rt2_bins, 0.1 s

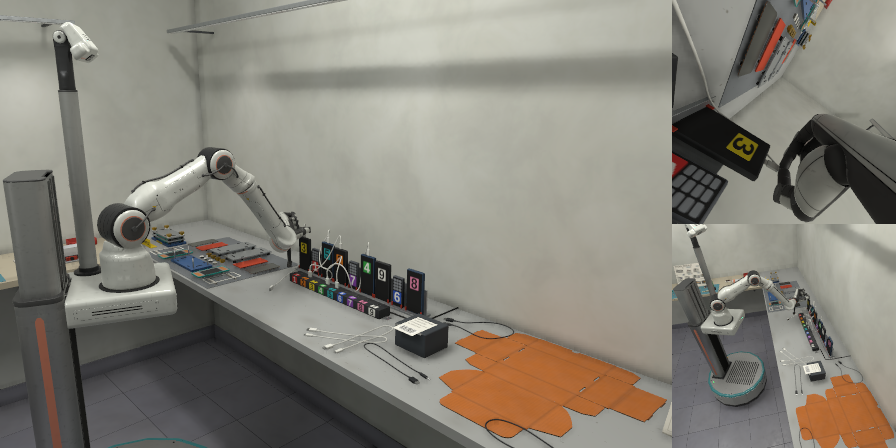R 761 492 975, 88 48 -4, -48 88 3, 0, tips 24 57 155, 27 74 157, 9 64 89, -15 61 80, -31 59 72. Base. Camera 106 -1652 1538, 34 91 -24, 94 -35 -1

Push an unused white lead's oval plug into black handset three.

0 128 128 127 129 128 107 255 128 128 128 128 128 128 128 128 128 128 128 128 128 128 128 128 128 128
